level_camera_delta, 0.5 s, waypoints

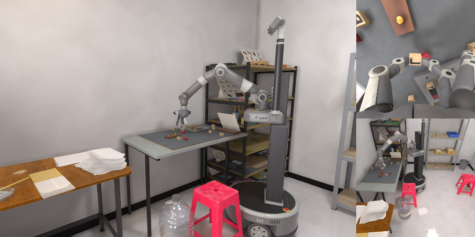R 47 408 1928, -2 100 6, -29 -6 95, 28, tips 0 -28 176, 30 113 167, 0 24 178, -30 111 168. Base. Camera 491, 0 17 99, 100 1 0

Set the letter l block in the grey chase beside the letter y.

R592479588500466499485t500504499i500497502m500495499r500499500 B500500500
